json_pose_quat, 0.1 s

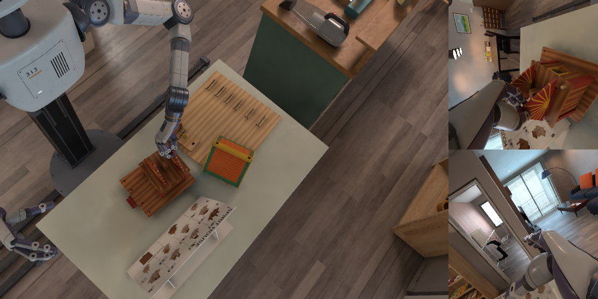R 507 -299 619, 60 74 -30, 80 -58 14, 96, tips 15 -12 123, 21 106 124, 4 106 125, -13 107 122, -28 104 102. L 489 155 228, 69 -13 -71, 31 94 13, 1, tips 17 -41 123, 22 -60 124, 4 -56 122, -10 -40 66, -21 -39 59. Base. Camera 838 -230 1581, -15 36 -92, 76 64 13
{"right": {"position": [0.507, -0.299, 0.619], "rotation": [0.216, -0.699, -0.401, -0.551], "gripper": 0.096, "thumb": [0.015, -0.012, 0.123], "index": [0.021, 0.106, 0.124], "middle": [0.004, 0.106, 0.125], "ring": [-0.013, 0.107, 0.122], "little": [-0.028, 0.104, 0.102]}, "left": {"position": [0.489, 0.155, 0.228], "rotation": [0.382, 0.168, 0.909, 0.000], "gripper": 0.001, "thumb": [0.017, -0.041, 0.123], "index": [0.022, -0.060, 0.124], "middle": [0.004, -0.056, 0.122], "ring": [-0.010, -0.040, 0.066], "little": [-0.021, -0.039, 0.059]}, "base": [0.000, 0.000, 0.000]}

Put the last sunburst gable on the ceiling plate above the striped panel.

{"left": {"gripper": 0.005, "thumb": [0.017, -0.039, 0.123], "index": [0.022, -0.063, 0.124], "middle": [0.004, -0.059, 0.122], "ring": [-0.010, -0.040, 0.067]}}
